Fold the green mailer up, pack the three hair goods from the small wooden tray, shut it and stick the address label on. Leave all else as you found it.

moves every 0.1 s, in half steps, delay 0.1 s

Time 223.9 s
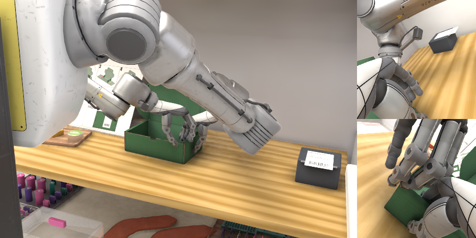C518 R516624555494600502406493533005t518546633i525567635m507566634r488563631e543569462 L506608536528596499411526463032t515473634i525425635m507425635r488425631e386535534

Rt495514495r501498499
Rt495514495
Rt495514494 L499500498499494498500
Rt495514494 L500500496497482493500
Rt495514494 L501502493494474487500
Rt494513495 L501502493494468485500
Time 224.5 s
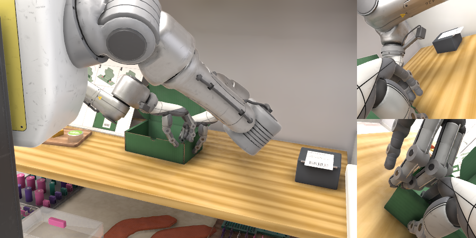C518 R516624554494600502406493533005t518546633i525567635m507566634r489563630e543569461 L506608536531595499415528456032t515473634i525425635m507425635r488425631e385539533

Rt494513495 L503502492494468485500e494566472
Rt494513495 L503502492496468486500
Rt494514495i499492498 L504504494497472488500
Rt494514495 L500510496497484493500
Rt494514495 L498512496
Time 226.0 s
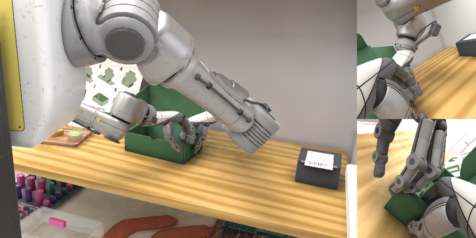C518 R516624554494600503406493533005t518545633i526567636m507566634r489563630e543569462 L508611535543590508434537434032t515473634i525425635m507425635r489423630e383560523

Rt494515494
Rt495523489i498487495m499494497r500496499 Lr498504502
Rt499536480i497479491m500490495r500494498 L499526498r498504502
Rt499538478i496478490 L499528498
Rt499537479i496478491r500494497 L500532500
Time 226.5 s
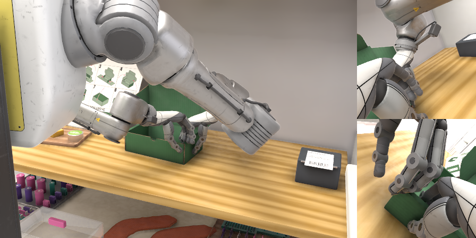C518 R516624554494600503406493533003t518546633i526566635m506565633r489563630e543569462 L508611535543590508434538435032t515473634i525425635m507425635r489424631e383560523

Rt499537479 L500534500
Rt499537479i498478491
Rt498537479
Rt498537479
Rt498537479
Rt498537479
Rt498537479
Rt498537479 Lr498504503
Rt498537479
Rt498523489i498486495m500494497r500497499 Lr498505503
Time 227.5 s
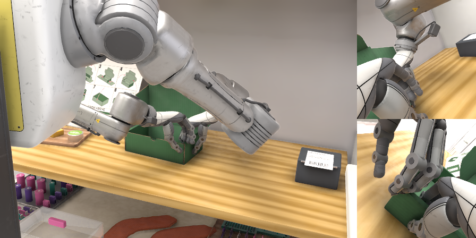C518 R516624554494600502406494533003t518546633i525566635m507565633r489563630e543569462 L508611535543590509434538435032t515473634i525425635m507425635r489424631e383561523

Rt499504499i500498500m500499500r500499500
Rt500499500i500501500m500501500r500501500
Lr499504502
Rt500500499i500501499m500501499r500501500
Ri500501500m500501500r500502500
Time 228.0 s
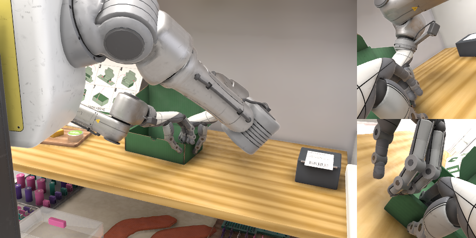C518 R516623554494600503406493533008t517543634i525568636m507566633r489564630e543569462 L508611535543590509434538435032t515473634i525425635m507425635r488424632e383561523

Rt500498499i500504500m500504500r500504500
Rt499492500i500504500m500506501r500505500 Lr499505501
R501500502t498488500m500505501r500504501
Rt498491501i499500500m500502502
Ri500498500r499501501
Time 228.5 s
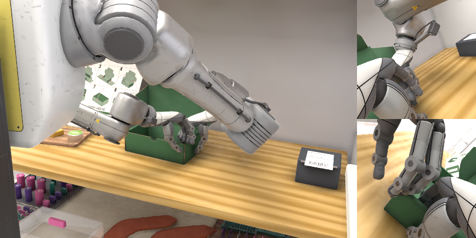C518 R516623554494600503406493533022t516534633i525572635m507572634r489569631e543569462 L508611535543590509434538435032t515473634i525425635m507425635r488424632e383561523

Rm500499501
Rm500498500 Lr499505501
hold
L500528500e504498500
L500520500
L500512500
L499504498r500505501
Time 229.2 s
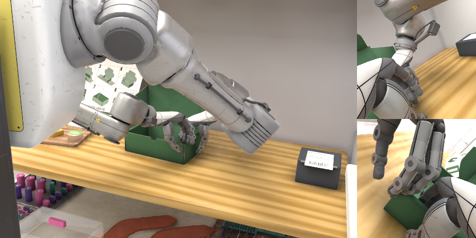C518 R516623554494600503406493533022t515531634i525570635m507570635r488570631e543569462 L508611535543590509434538435032t515473634i525425635m507425635r488424631e383560523

L497496499r500504500
L497488497
L497484497r500502499
L497486497r500498499
Lr500496500
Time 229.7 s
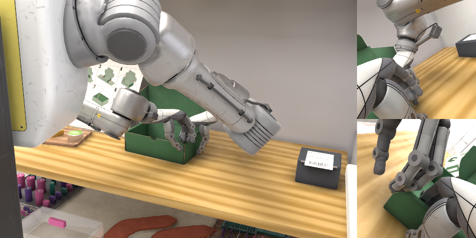C518 R516623555494600502406493533022t515531634i525570635m507570635r488570631e543569461 L508609535542591505434535434032t515473634i525425635m507425635r488429632e383557525

hold
hold
hold
hold
R495498498
hold
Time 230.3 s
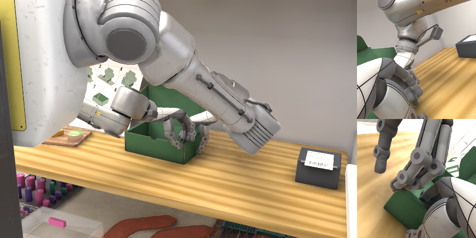C518 R516623555494600502406493533022t515531634i525570635m507570635r488570631e543569461 L508609535542591505434534434032t515473634i525425635m507425635r488425632e383557525

hold
hold
R496498500t499497500i500503500m500503500r500504500 L469478518t500503500i500497500m500498500r500497500e473478518
R492498501t499495500i500505500m500505500r500506500 L439462540501500502500t499506500i500494500m500494500r500494500e445458535
R488498503 L424466557505508507500t499509500i500491500m500491500r500491500e437442540
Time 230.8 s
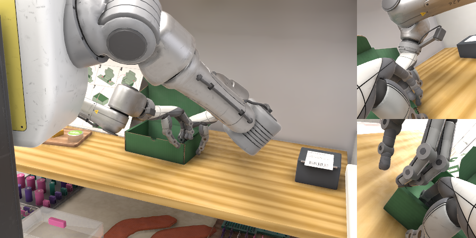C518 R516623555493600502406493533025t515530634i525571635m507571635r488572631e543569461 L504606538542591505434534434035t514475634i525424635m507424635r488423632e381555526

R488498503 L431486558509518511500t498510500i500489500m500489500r500489500e448438536
L450496550513526516500t498511500i500489500m500489500r500489500
L467500538515528520500t499509500i500491500m500492500r500491500
L479500531516530521500i500495500
L482500529516532521500
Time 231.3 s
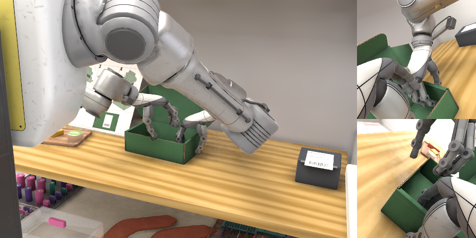C518 R514623555494600502406493533032t515526634i525575635m507575635r488576631e542569462 L491604550531595508419531451064t512489634i525409636m507409635r488408632e370539535

L480500530516532521500
L478500529516530521500
L480500528515530520500
L481500526515530520500
L481500526516530521500
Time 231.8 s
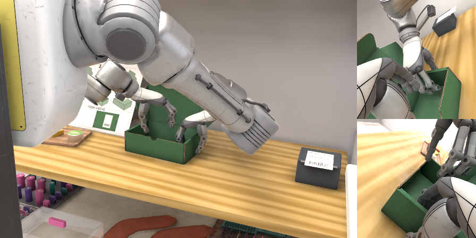C518 R514623555494600502406493533032t515526634i525575635m507575635r488576631e542569462 L486605559517597515404520479066t512490634i525408636m507408635r488407632e375521539

L481500528516530521500
L481500528516532521500
L481500526515528520500
L487498514510518513500
hold
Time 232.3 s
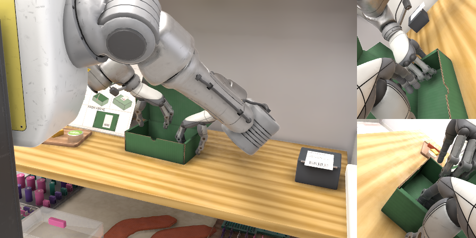C518 R514623555494600502406493533032t515526634i525575635m507575635r488576631e542569462 L481605566505597525400503507066t512491634i525408636m507408635r488407632e385506538

hold
hold
L502534504
L504570509
R497498499 L505592511
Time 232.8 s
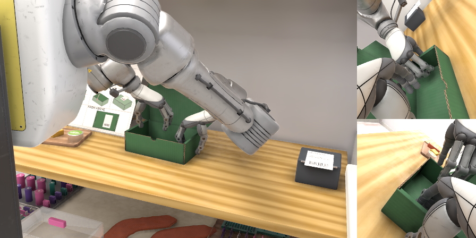C518 R514623555494600503406493533032t515526634i525575635m507575635r488576631e542569462 L481610567504597526400502508066t512491634i525408636m507408635r488407632e387506538

L505586511500502500500
L502564504
L497540499
L497524497
L497518497
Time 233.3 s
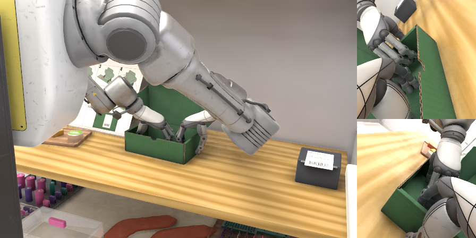C518 R514623555494600502406493533032t515526634i525575635m507575635r488576631e542569462 L483627569504597525400502509066t512491634i525408635m507408635r488407632e391525535

L496522500
L496528500
L496528500
hold
Lt500499500i502498501
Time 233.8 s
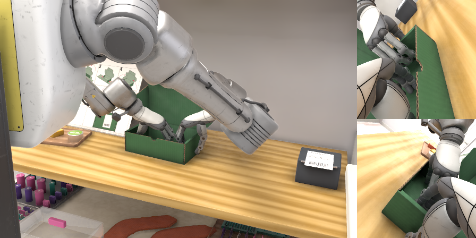C518 R514623555494600503406493532032t515526634i525575635m507575635r488576631e542569462 L483627569506597525400503509067t512491634i524409635m507408635r488407632e390528534

hold
Rt500498500i500502500m500502500r500501500 Li503497501
R501494502t499495500i500505500m500505500r500505500 Lt500498500
R501490502t499492500i500508500m500508500r500508500 Li503496501
Rt498490500i500510500m500510500r500511500 Lt500498500
Rt498489500i500511500m500511500r500511500 Lt500497500
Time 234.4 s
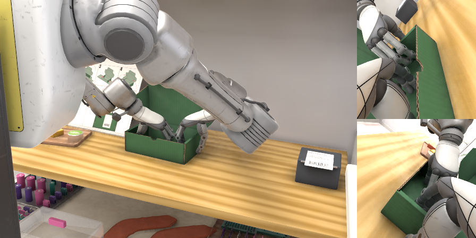C518 R514622555494600503406493533041t514522634i525579635m507579635r488580632e542569463 L483627569506597525400504509067t512491634i524409635m507408635r488407632e390528534

Rt498489500i500511500m500511500r500511500 Li503496501
R498500501500502500500t498490499i500510500m500510500r500510500
R497498503497514497500 Li503496501
R497496503495526493500 Li503495501
R498494505494532492500t500498500
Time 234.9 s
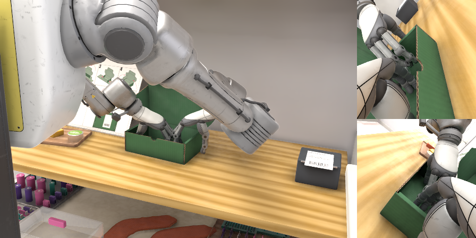C518 R514622555494600502407494536072t511507634i525595635m507595635r488596632e543569462 L483627569506597525400504509066t512491634i525409635m507408635r488407632e390528535

R495494504494534492500
R495494504495534493500 Lt500497500
R496496506497534493500
R496496506494534492500m499501500 Li503494501
R497490503495532493500
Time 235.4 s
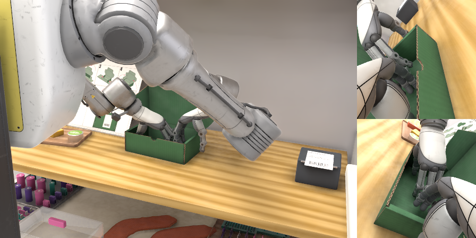C518 R513620556501600498422502562075t511505634i525596635m507596635r488597632e543572458 L483627569506597525400504509066t512490634i525409636m507408635r488407632e390529535

R501456497503526501500
R504426489512520508500 Li503494500
R513424484513522510500
R521444482508530509500
R526462484504536509500 Lt500499500
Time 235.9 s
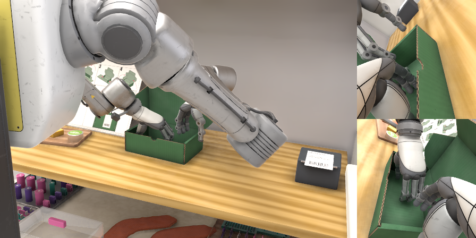C518 R514608555499600501439499579075t511505634i525596635m506597635r488597632e545573451 L483627569507597525400505509065t512490634i525408636m507408635r488407632e389529535

R528472488501536508500
R530480489498536510500
R534486488494536511500 Lt500499501i502494500
R536492487492534512500
R534494488492534512500
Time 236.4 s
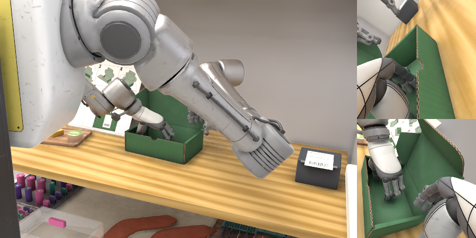C518 R521600551491600503467494594075t511505634i525596635m506597635r488597632e546575443 L483627569507597525400504509066t512490634i525408635m507408635r488407632e389529535

R534494488492534512500 Li502493500
R534494488490534513500
R534494488490534513500
R534494492492536512500 Lt500499500
R533494495492534512500
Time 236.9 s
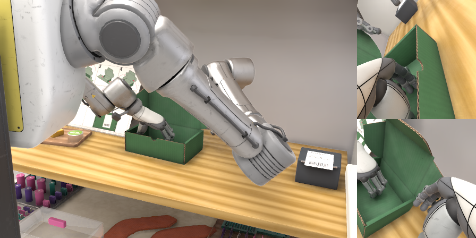C518 R529599547480598500498499600075t511505634i525596635m506597635r488597632e546577439 L483627569506597525400504509066t512490634i525408635m507408635r488407632e390528534

R532494497492532512500
R520496500495520509500
R507500501
Li503492501
R501500502499500498500
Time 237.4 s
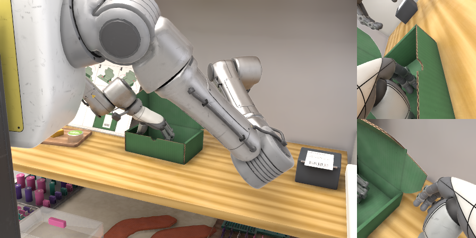C518 R535597546472596501519505598075t511505634i525596635m506597635r488597632e545578438 L483627569506597525400504509066t512490634i525408635m507408635r488407632e390528535

hold
R502500504500502500500 Lt500500499
R512498517498514505500
R523494534497526512500 Li503492500
R526492550497534514500
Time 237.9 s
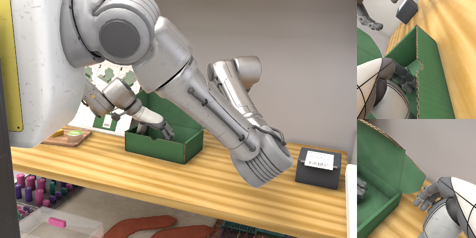C518 R536597547471596501523506597075t511505634i525596635m506597635r488597632e545578439 L483627569507597525401505509066t512490634i525408636m507408635r488407632e389529535

R517490560499534513500
R480494563500526509500 Li503491500
R445498554498516505500 Lt500500501
R446500510
R465498465
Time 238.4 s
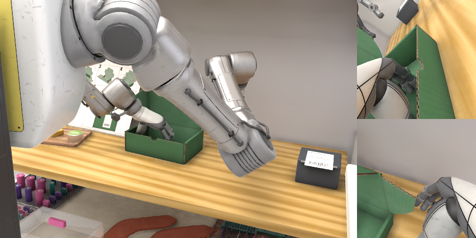C518 R534595561462592507544511589075t511505634i525596635m506597635r488597632e539579453 L483627569507597525401505509066t512490633i525409636m507408635r488407632e389529535

R471500443
R461500449
R448504466504498498500m501499500 Lt500501500i502491499
R439506481507498497500
R439506494509498496500i500496501
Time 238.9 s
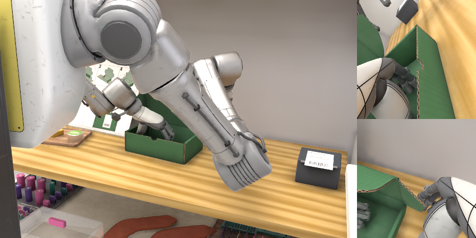C518 R524595551463593509546509589077t511505634i525600635m506597635r488597632e536585444 L483627569506597525400504509066t512490634i525409636m507408635r488407632e389529535

R441506506513498494500i501494501
R445508519515498494500
R451508528515498494500i502493501 Li502490501
R460508535513498494500i502495500
R473508538511498495500i502498500
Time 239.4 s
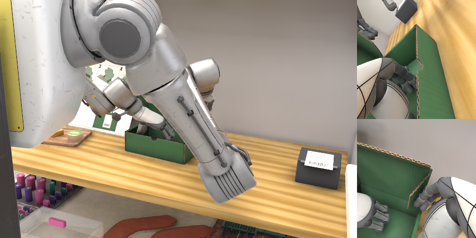C518 R511596553468593520546497589074t511505634i524595636m507596635r488597632e527591443 L483627569506597525400503509066t512490634i525408635m507408635r488407632e390528534

R483506540507498497500i502500500
R493504538506500498500i502502500
R505502541i501503500 L498528496500498504500t500502501
R514502537500500500500i500504500m500501500
R516500502496498502500m500502500 Li503490500
